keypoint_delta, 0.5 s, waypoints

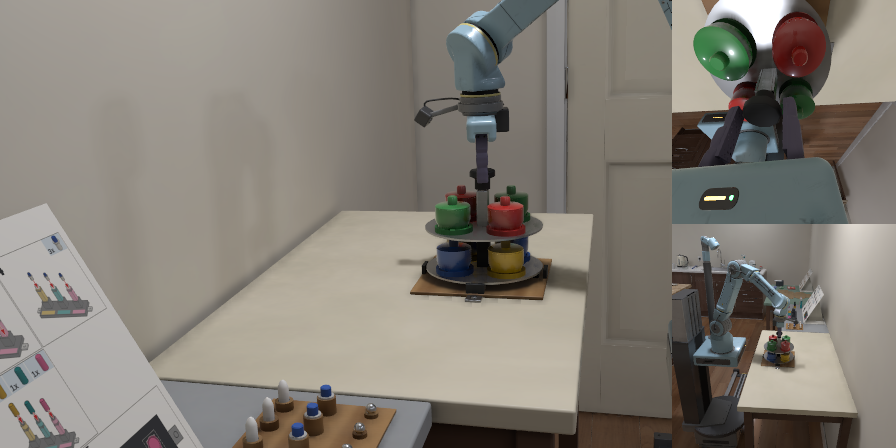R 218 253 1337, 1 100 0, 15 0 99, 47. Base. Camera 1287, -1 24 97, 100 6 0

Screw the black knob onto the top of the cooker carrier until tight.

R478500491564500526435501474 B500500500
